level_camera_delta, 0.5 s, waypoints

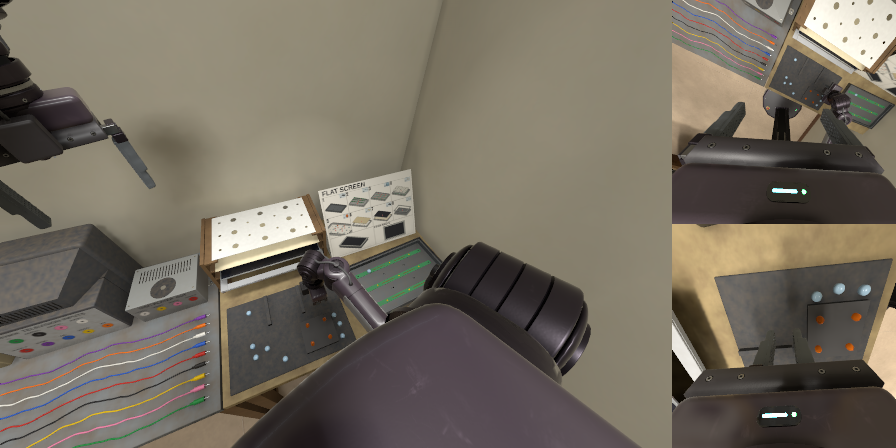R -65 743 341, 0 100 0, 35 0 -94, 25. L -329 202 238, 0 100 0, 73 0 68, 110. Base. Head -43 47. Camera 805, 0 73 68, 100 0 0

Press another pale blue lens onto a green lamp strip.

R340501392500500500500 L500500500 B500500500 E500500
